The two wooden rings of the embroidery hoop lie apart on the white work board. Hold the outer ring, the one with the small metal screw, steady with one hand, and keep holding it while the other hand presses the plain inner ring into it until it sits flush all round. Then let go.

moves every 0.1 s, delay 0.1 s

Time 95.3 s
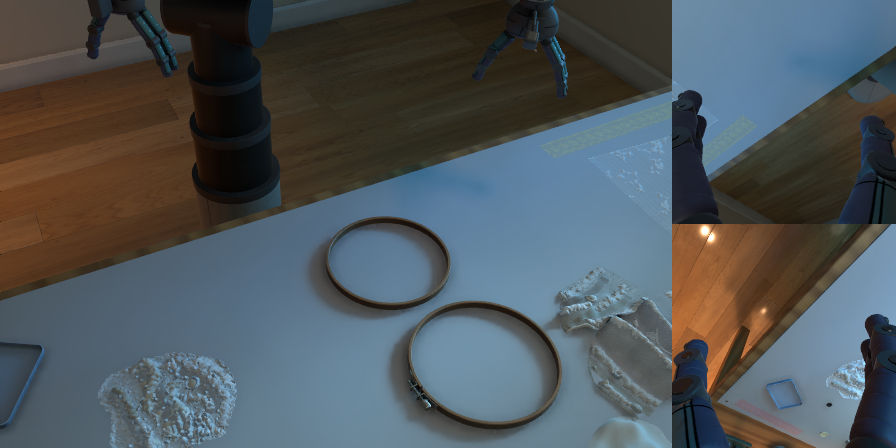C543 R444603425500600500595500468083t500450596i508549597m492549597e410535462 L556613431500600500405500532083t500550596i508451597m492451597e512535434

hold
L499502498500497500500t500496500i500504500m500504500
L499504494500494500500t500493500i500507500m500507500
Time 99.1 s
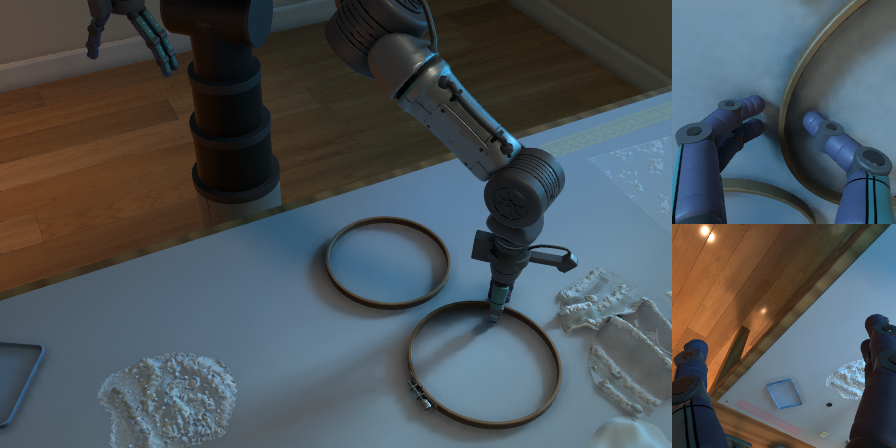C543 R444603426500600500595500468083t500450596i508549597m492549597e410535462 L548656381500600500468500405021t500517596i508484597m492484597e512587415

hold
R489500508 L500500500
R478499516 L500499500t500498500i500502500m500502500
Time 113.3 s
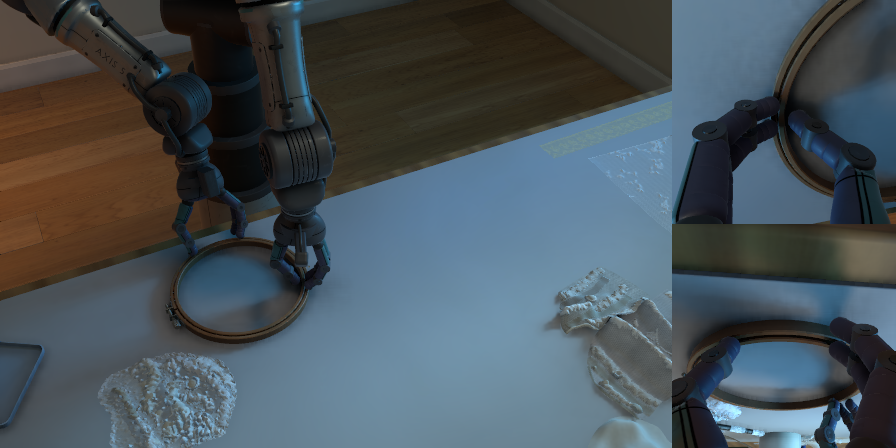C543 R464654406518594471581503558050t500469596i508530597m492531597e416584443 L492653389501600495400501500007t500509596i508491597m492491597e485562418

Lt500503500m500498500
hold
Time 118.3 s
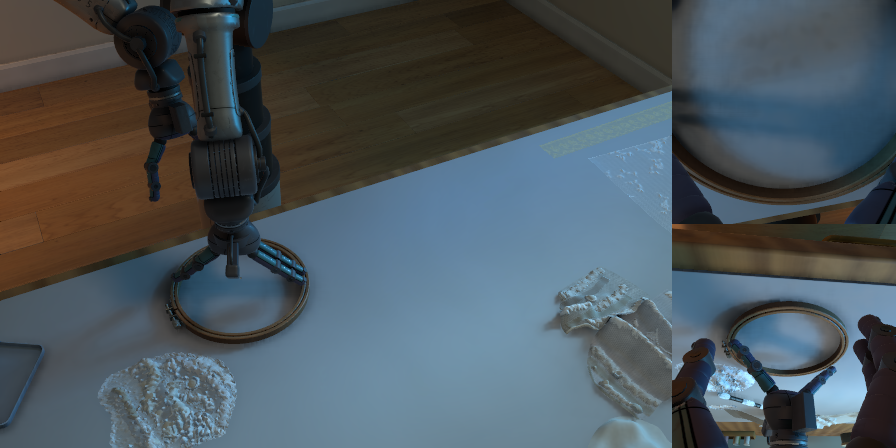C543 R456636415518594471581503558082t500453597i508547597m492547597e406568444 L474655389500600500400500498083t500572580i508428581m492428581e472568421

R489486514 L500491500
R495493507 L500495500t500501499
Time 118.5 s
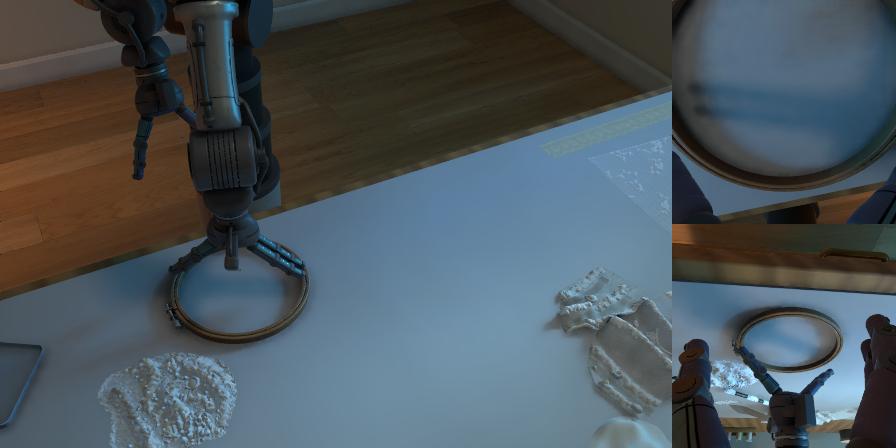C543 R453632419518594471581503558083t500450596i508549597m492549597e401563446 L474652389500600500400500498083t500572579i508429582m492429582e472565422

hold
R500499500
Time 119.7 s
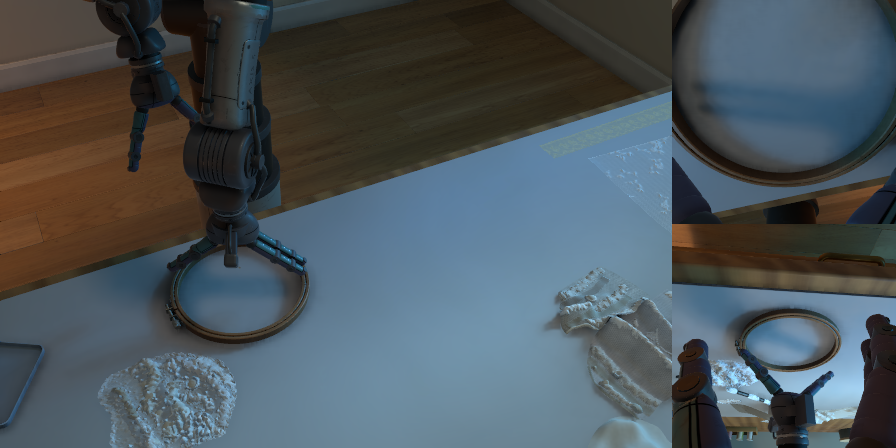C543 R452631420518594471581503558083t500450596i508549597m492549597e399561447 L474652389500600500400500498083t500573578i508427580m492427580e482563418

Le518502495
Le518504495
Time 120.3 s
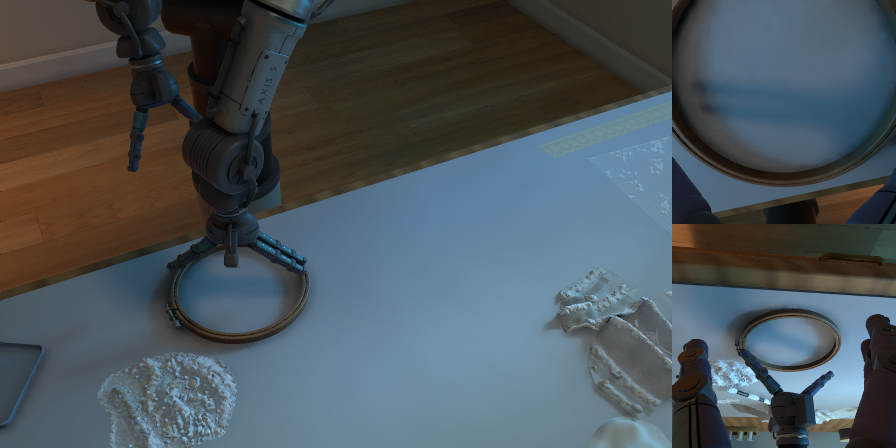C543 R452631420518594471581503558083t500450597i508549597m492549597e399561447 L474652389500600500400500498083t500573578i508427580m492427580e495565415

Le521513497
Le522515498
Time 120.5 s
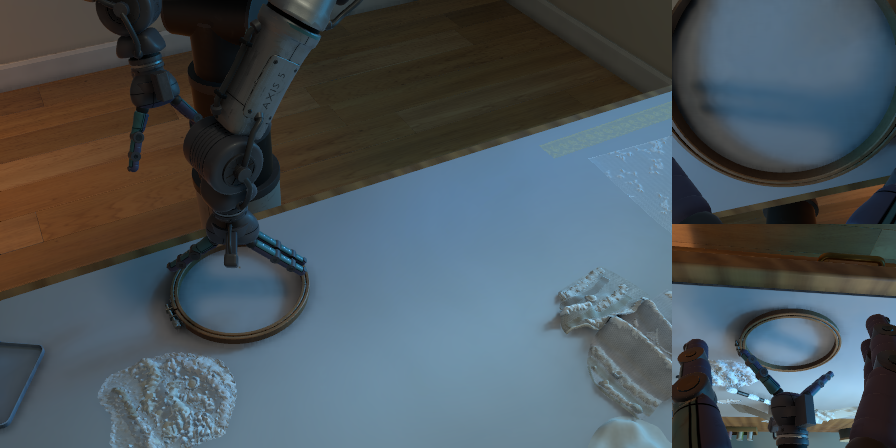C543 R452631420518594471581503558083t500450597i508549597m492549597e399561447 L474652389500600500400500498083t500573578i508427580m492427580e499567415

Le521517499
Le521521500
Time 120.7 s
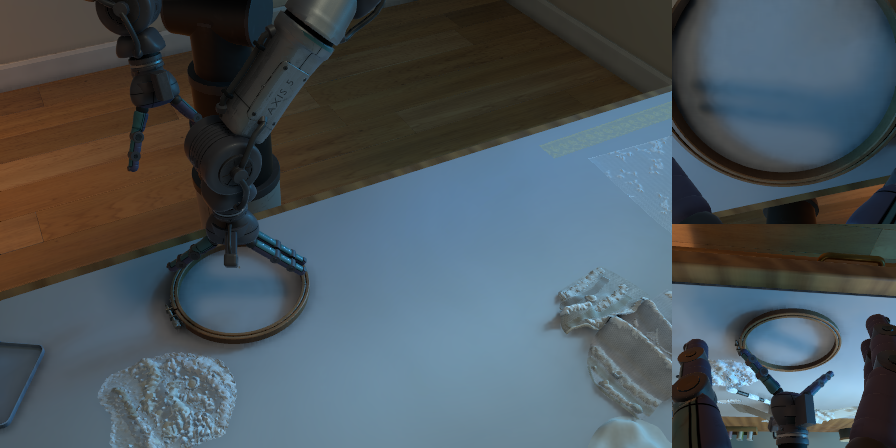C543 R452631420518594471581503558083t500450597i508549597m492549597e399561447 L474652389500600500400500498083t500573578i508427580m492427580e504570414

Le519521501
R494499505 L503498500499500499500e514515501
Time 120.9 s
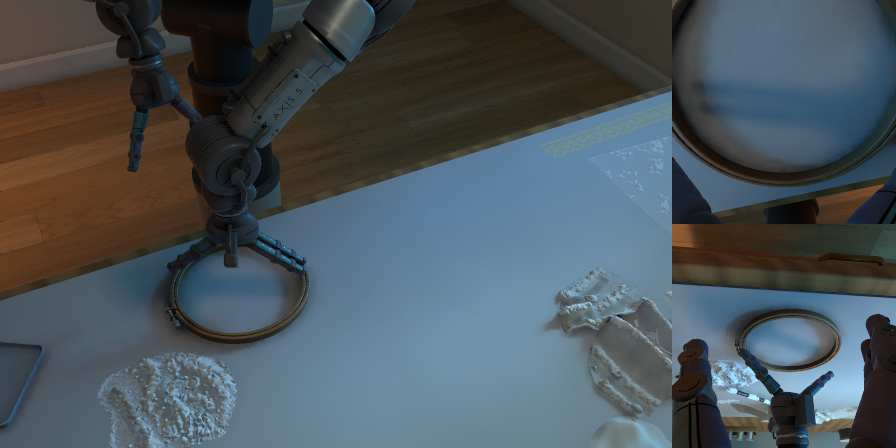C543 R452631420518594471581503558083t500450597i508549597m492549597e399561447 L474652389500600500400500498083t500573578i508427580m492427580e509574414

R483500513e482496506 L506497499498500497500e509505502
R476500517e477496509 L509495499495500494500
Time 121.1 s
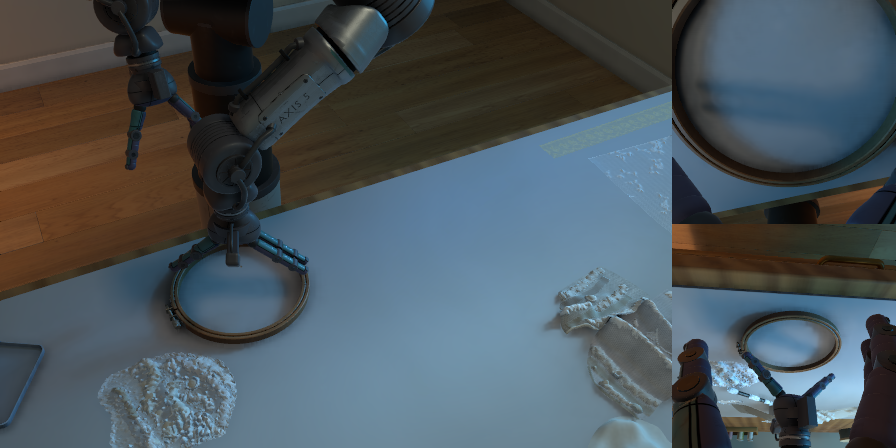C543 R450630421518594471581503558083t500450597i508549597m492549597e399560447 L475651388502600499400502498083t500573578i508427580m492427580e512578415

R476500517e477496510 L512493498492500491500
R483500513 L515492498490500488500
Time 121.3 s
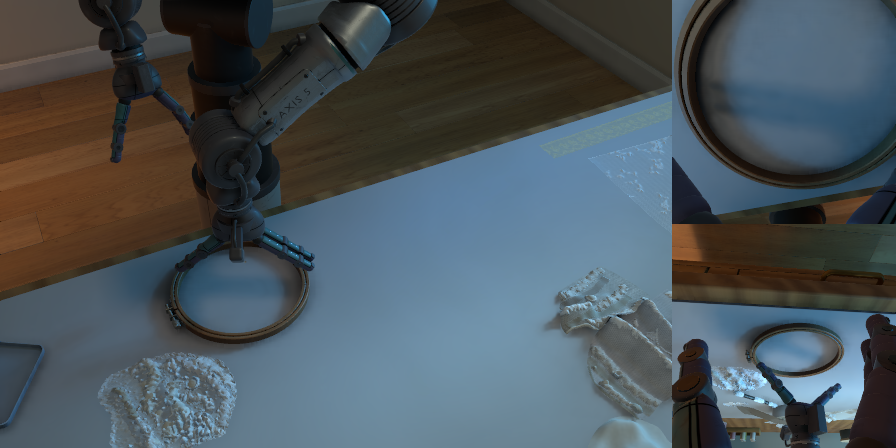C543 R444631425518594471581502558083t500450597i508549597m492549597e394560449 L477650388507600495400507497083t500573578i508427580m492427580e513577415

R492500506 L518493498489500487500
L517495500490501487500e510506502
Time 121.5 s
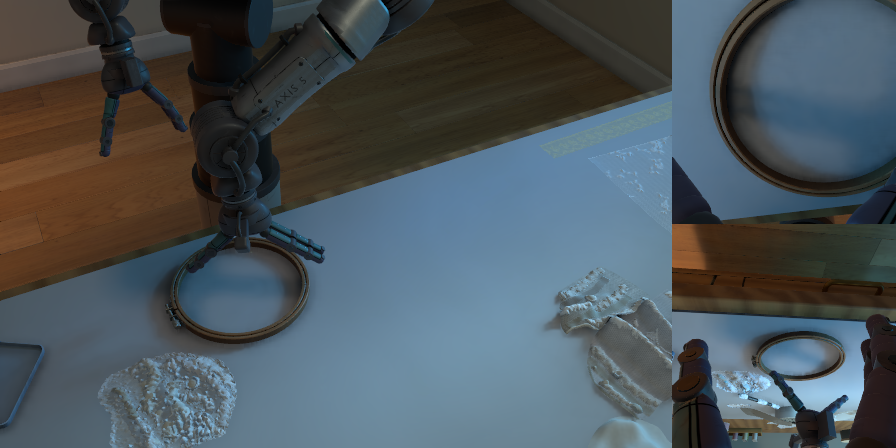C543 R441631427518594471581502558083t500450597i508549597m492549597e390559451 L481649387516598487401516496083t500573578i508427580m492427580e513575415

Re500499500 L518495499490501488500e523528505
L520494497490500488500e523531507
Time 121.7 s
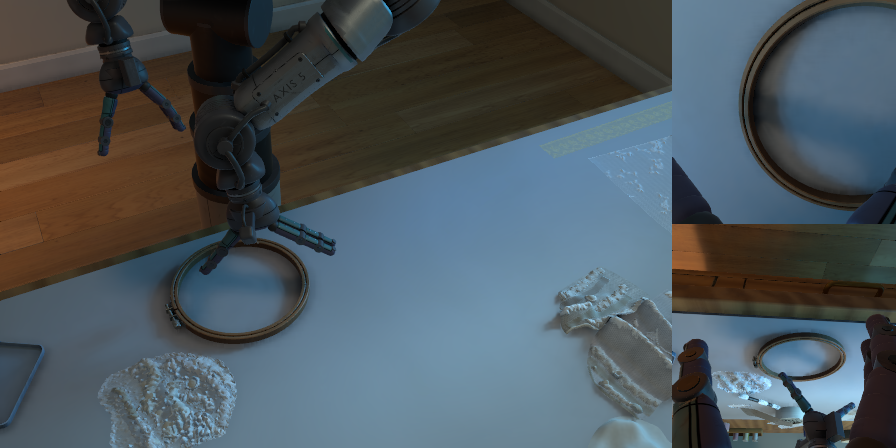C543 R441631427518594471581502558083t500450597i508549597m492549597e389559451 L484648387525595480403525496083t500573578i508427580m492427580e514575415

L522494497489499487500e518527508
L521495498488500487500e514524508
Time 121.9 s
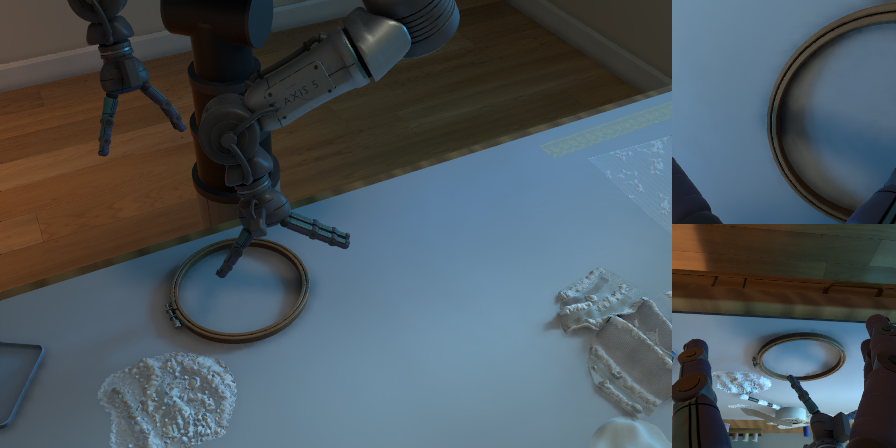C543 R441631427518594471581503558083t500450597i508549597m492549597e389559451 L489646386534590473406533494083t500573578i508427580m492427580e520582417

L520495499488500487500e512520508
L518496500489500486500e507517506
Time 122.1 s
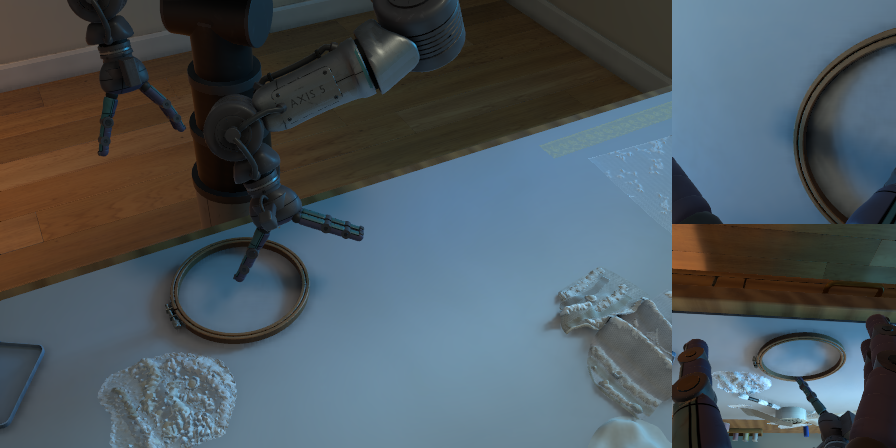C543 R441631427518594471581503558083t500450597i508549597m492549597e390558451 L494645386542584465409541490083t500573578i508427580m492427580e523587419

L515497500490500487500e504515505
L512498500491500489500e502512504
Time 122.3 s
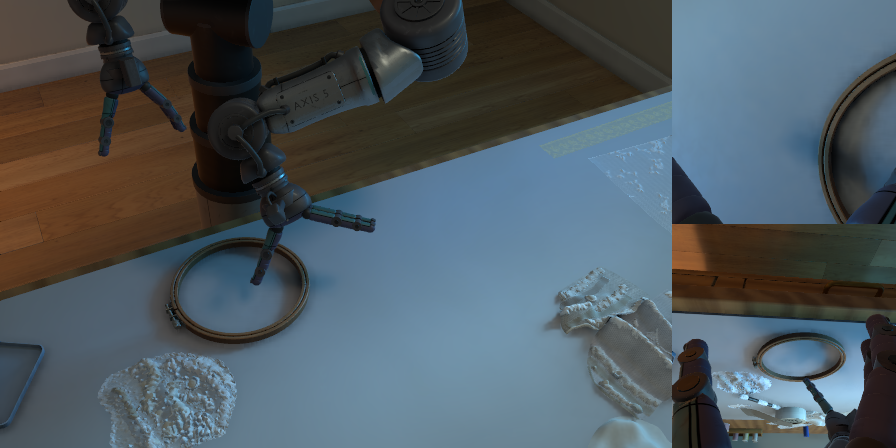C543 R441631427518594471581503558083t500450597i508549597m492549597e390559451 L498644386551576459414550486083t500573578i508427580m492427580e525591420

L510500501493500493500e502507503
L509503500496500496500e503504503
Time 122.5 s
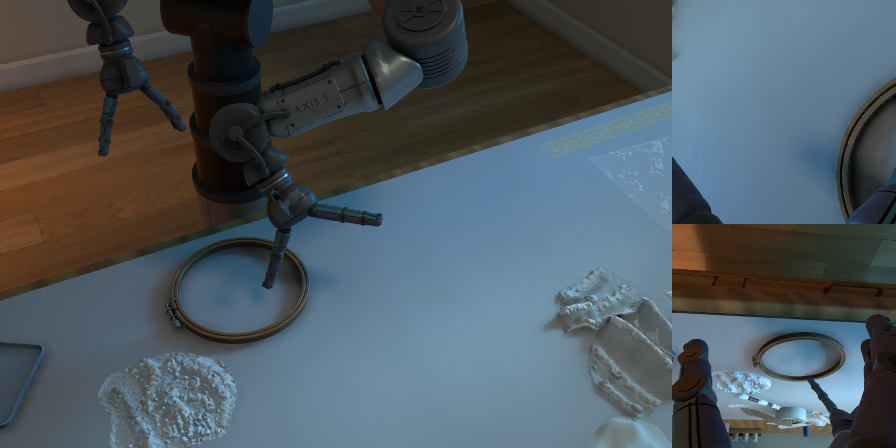C543 R441631427518594471581503558083t500450597i508549597m492549597e389559451 L500644386556569454418555483083t500573578i508427580m492427580e525594421

L507508499e502506503
L504512499e500507502
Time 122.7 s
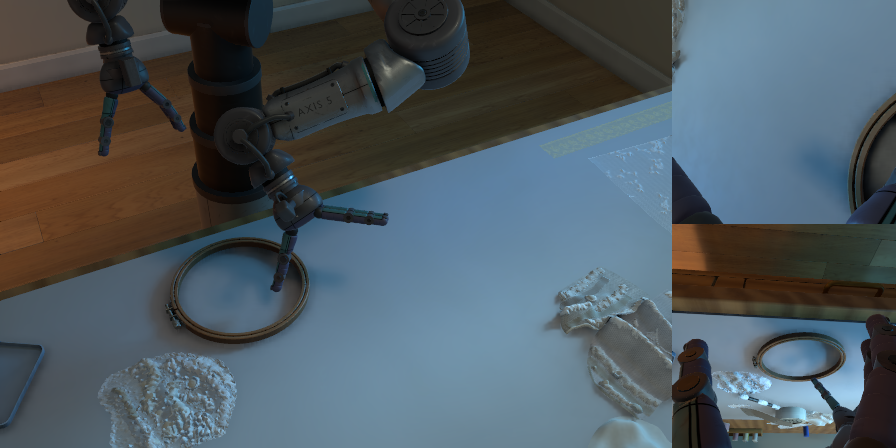C543 R441631427518594471581503558083t500450597i508549597m492549597e390558451 L502645386557567453419556482083t500573578i508427580m492427580e526595422

L504510498
L506505498
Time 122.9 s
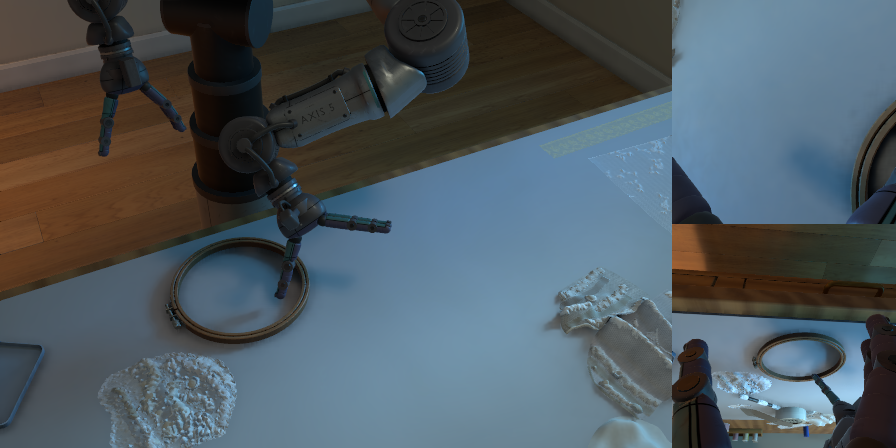C543 R441631427518594471581503558083t500450597i508549597m492549597e390559451 L503647385557567453419556482083t500573578i508427580m492427580e526596422

L508502497
L509501496
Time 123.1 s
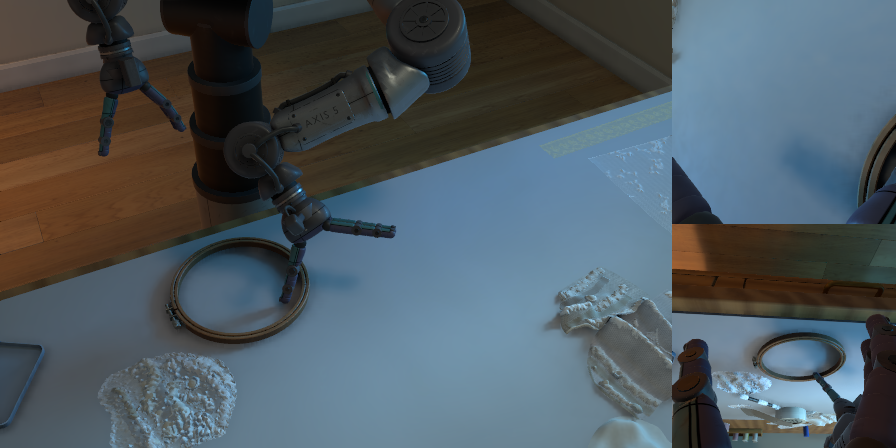C543 R441631427518594471581503558083t500450597i508549597m492549597e390559451 L504648385557567453419556482083t500573578i508427580m492427580e527596423

L512500495
L518499494
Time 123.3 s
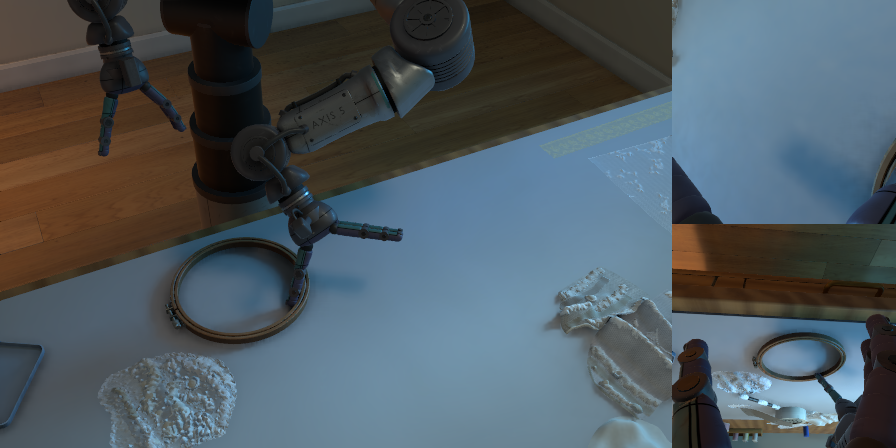C543 R441631427518594471581503558083t500450597i508549597m492549597e389559451 L506648384557567453419556482083t500573578i508427580m492427580e528596423

L527499492
L534500490
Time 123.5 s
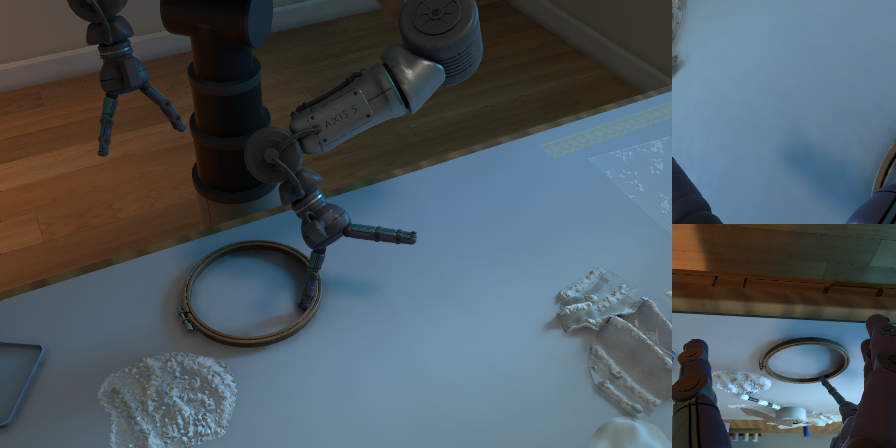C543 R441631427518594471581503558083t500450597i508549597m492549597e389559451 L511648382557567453419556482083t500573578i508427580m492427580e530595424

L538500489
L539499488
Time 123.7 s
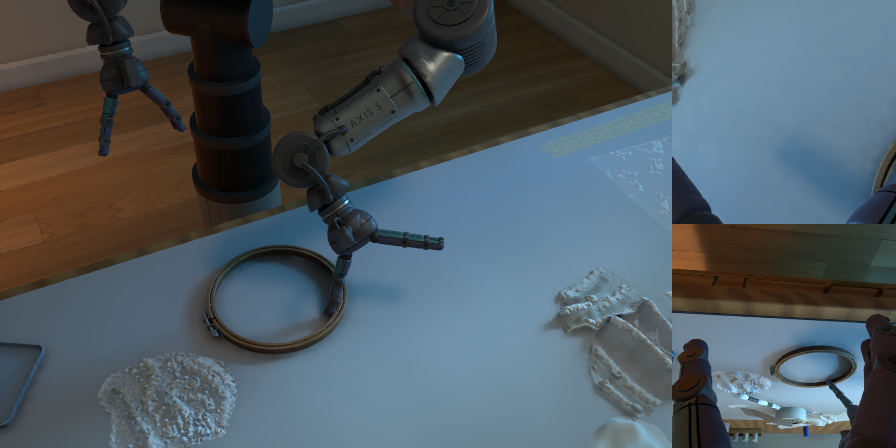C543 R441631427518594471581503558083t500450597i508549597m492549597e389559451 L519648380557567453419556482083t500573578i508427580m492427580e534593426

L539499487
L539500488
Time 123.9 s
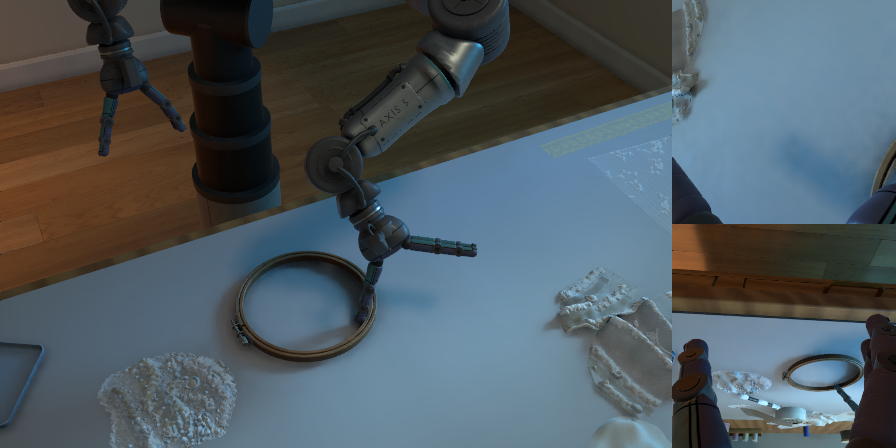C543 R441631427518594471581503558083t500450597i508549597m492549597e389559451 L527648377557567453419556482083t500573578i508427580m492427580e538592429

L540500488
L540499488
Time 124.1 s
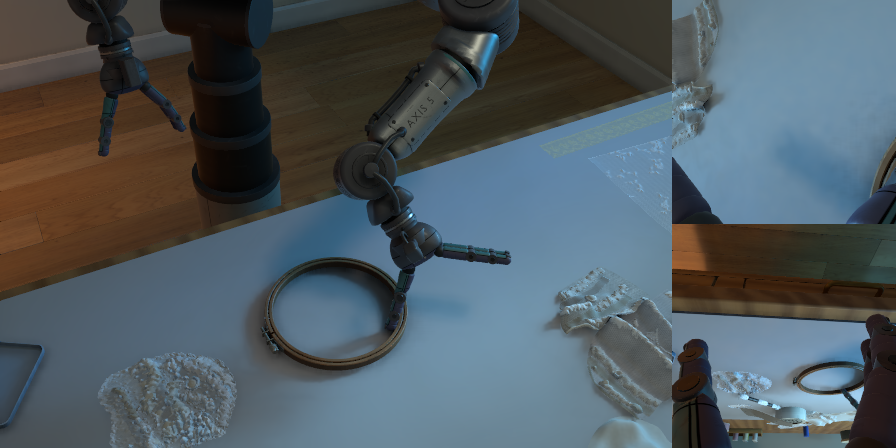C543 R441631427518594471581503558083t500450597i508549597m492549597e389559451 L536648375557567453419556482083t500573578i508427580m492427580e541590431

L539499488
L539500488
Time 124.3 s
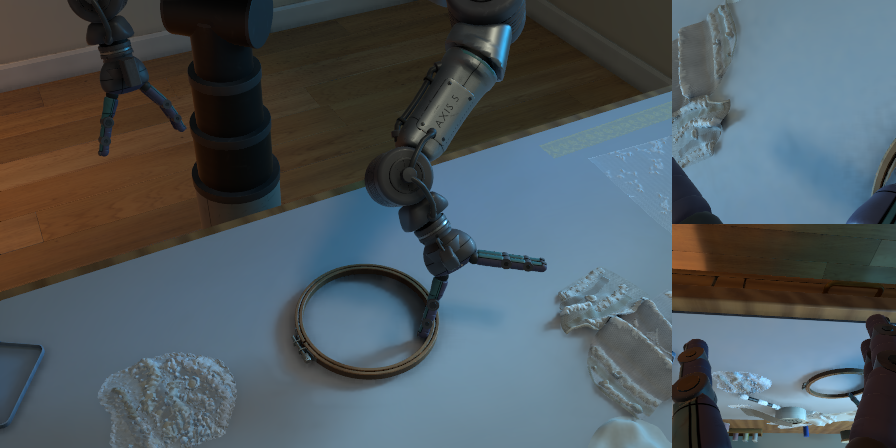C543 R441631427518594471581503558083t500450597i508549597m492549597e389559451 L545648372557567453419556482083t500573578i508427580m492427580e543589433

L539500487
L539499488
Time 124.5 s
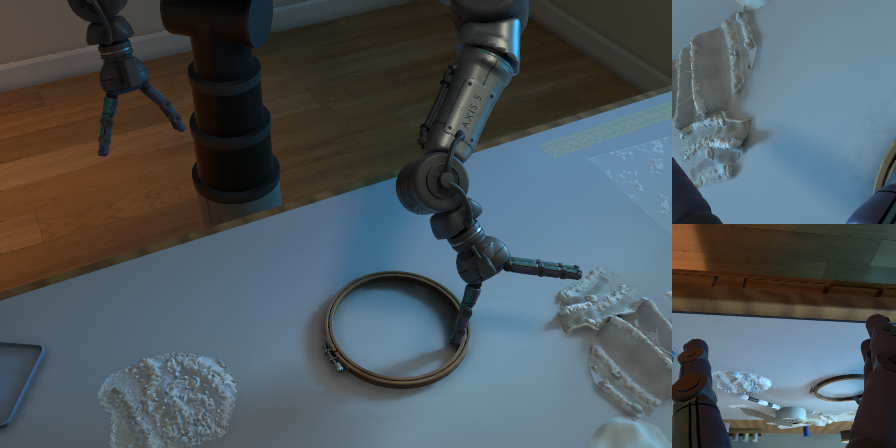C543 R441631427518594471581503558083t500450597i508549597m492549597e390559451 L553648370557567453419556482083t500573578i508427580m492427580e543589434

L536499489
L532500490
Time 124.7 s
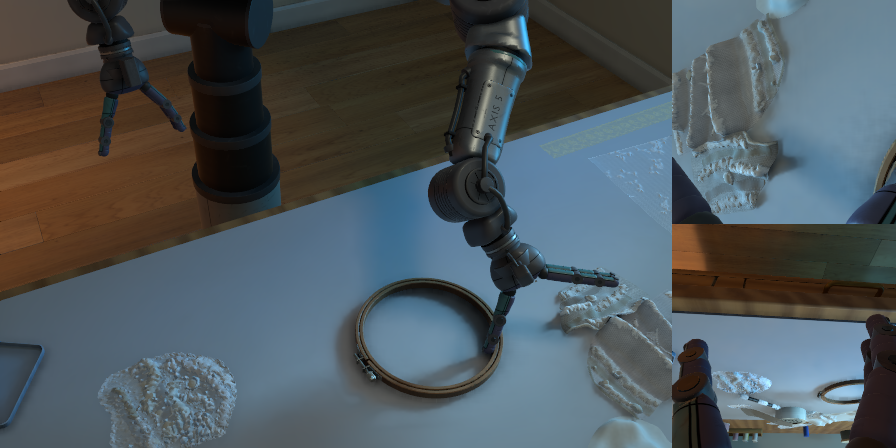C543 R441631427518594471581503558083t500450597i508549597m492549597e390559451 L562648367557567453419556482083t500573578i508427580m492427580e543589434

L524500492
L515499495
